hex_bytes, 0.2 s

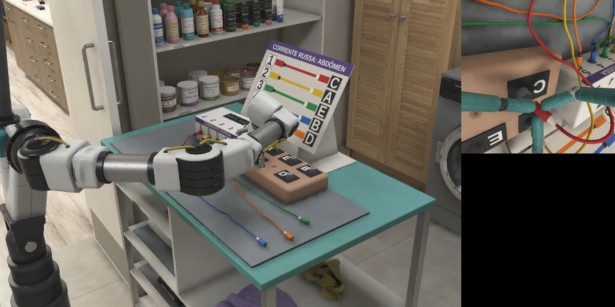R 59 750 1520, -3 76 64, -3 -64 76, 10, tips 0 -10 165, 10 5 167, -12 6 166. Base. Camera 832, -2 44 90, 100 4 0

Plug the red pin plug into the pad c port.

8057F280083980B7F7FFF800800800800800800800800800800800800
